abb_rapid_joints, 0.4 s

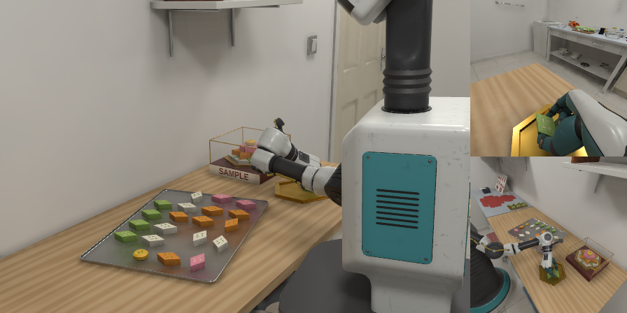R joints 31 41 58 -12 -103 143, 370 -711 35, 16 -50 -85, -94 -35 2, 17, tips 15 25 124, 15 68 126, 7 44 66, -10 41 60, -21 40 54. Torso joints 315. Base. Camera -70 738 610, 41 -86 -32, -90 -43 -2
MoveAbsJ [31.3,41.4,57.9,-12.1,-102.8,142.8], vmax, fine, tool0;
g_MoveTo 16.5;
Set_thumb [15.0,24.5,124.2];
Set_index [14.8,68.4,125.6];
Set_middle [6.6,43.7,66.2];
Set_ring [-9.8,40.6,59.6];
Set_little [-21.5,40.4,53.9];
Set_torso [315.0];
Set_base [0.0,0.0,0.0];

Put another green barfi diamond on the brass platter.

MoveAbsJ [30.3,40.5,56.9,-12.5,-101.3,144.1], vmax, fine, tool0;
g_MoveTo 1.6;
Set_thumb [15.0,28.5,124.2];
Set_index [15.6,63.1,124.5];
Set_middle [6.5,43.7,66.1];
Set_ring [-9.9,40.8,59.4];
Set_little [-21.1,40.3,53.8];
Set_base [0.1,0.1,0.0];
